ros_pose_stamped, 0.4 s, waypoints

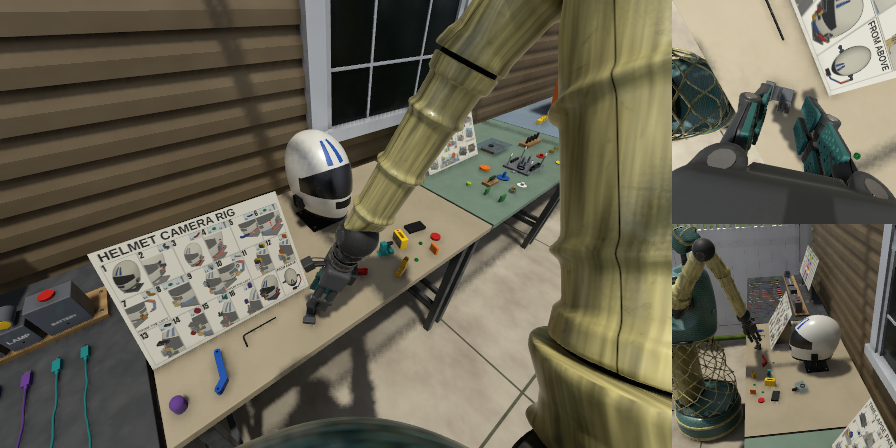R 530 -83 910, 14 34 -93, 93 -36 1, 40. Base. Head -15 40. Camera 132 -22 1484, 74 -20 -64, -26 -97 0
pose: {position: {x: 0.5296, y: -0.0830, z: 0.9102}, orientation: {x: -0.809, y: -0.557, z: -0.158, w: 0.104}}
gripper: {position: 0.0399}
base: {forward: 0.0000, left: 0.0000, turn_left: 0.000}
head: {pan: -0.258, tilt: 0.699}

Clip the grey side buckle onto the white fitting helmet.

pose: {position: {x: 0.5368, y: -0.0749, z: 0.8551}, orientation: {x: -0.803, y: -0.565, z: -0.159, w: 0.102}}
